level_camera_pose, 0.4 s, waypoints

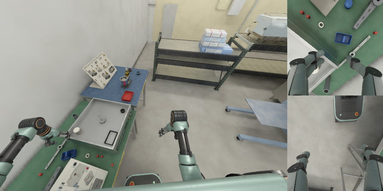R 192 706 277, 0 100 0, -100 0 -7, 126, tips 0 -75 146, 12 74 147, -12 74 147. L -561 705 226, 2 100 -1, -90 1 -45, 55, tips 0 37 145, 12 -35 147, -12 -35 147. Base. Camera 1661, 0 74 68, 100 0 0
R548677319500600500400500493126t500500500i500500500m500500500 L360676307502600499410501455055t500500500i500500500m500500500 B500500500

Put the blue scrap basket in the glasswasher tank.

R548677320500600500400500493126 L355694294501600499406501467055i500499500 B499500500
